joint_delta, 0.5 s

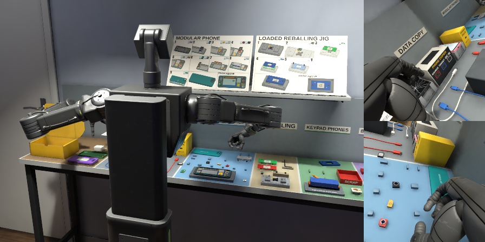R joints 73 49 -90 64 130 -67 -56, 536 -257 77, -33 17 -93, 46 89 0, 10, tips 14 23 91, 14 56 92, 5 36 62, -8 34 56, -18 33 50. L joints 132 116 -131 109 115 -57 -44, 386 421 171, 15 -30 -94, -81 51 -29, 81, tips 13 10 103, 18 -89 104, 3 -89 105, -11 -90 102, -24 -88 86. Torso joints 770. Base. Camera -1074 -434 667, 93 26 -26, 27 -96 0

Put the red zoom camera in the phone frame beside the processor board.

R482489501519492470445499t500501500i500500500m500500500l500500500 B500500500
